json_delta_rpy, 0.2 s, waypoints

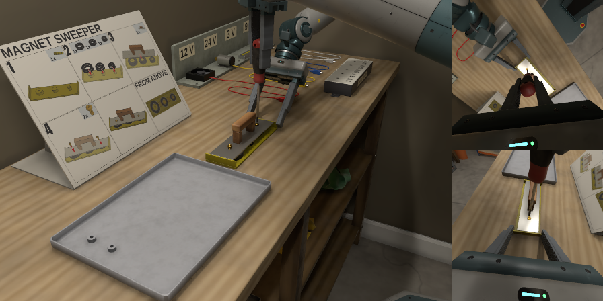R 569 -106 22, 13 69 -71, 98 -19 0, 75. L 575 -61 186, -1 1 -100, -72 69 1, 32. Camera 338 875 473, 28 -83 -48, -95 -32 0

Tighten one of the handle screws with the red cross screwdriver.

{"right": {"position": {"x": 0.2, "y": 0.8, "z": 0.1}, "rotation": {"roll": 0.2, "pitch": 0.1, "yaw": 0.5}, "grip": 0.51}, "left": {"position": {"x": 0.7, "y": -1.9, "z": 0.0}, "rotation": {"roll": 0.1, "pitch": 0.0, "yaw": 39.0}, "grip": 0.00}}
